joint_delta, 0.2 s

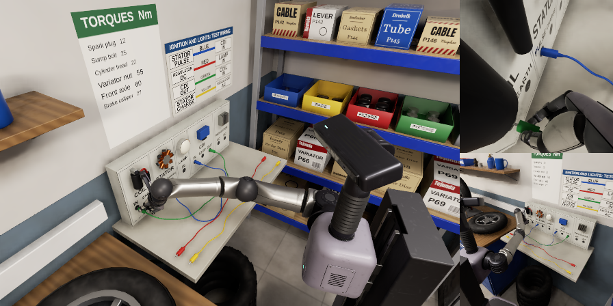R joints 93 5 108 41 -129 -88 166, 719 -55 73, 77 25 -59, -26 -72 -64, 1, tips 12 30 104, 14 51 105, 6 38 54, -8 36 48. Torso joints 659. Base. Camera 234 553 810, 20 -80 -56, -97 -25 1

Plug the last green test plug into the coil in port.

R506482499455501517480499t505526487i504473487m500500499r500500500 B500500500
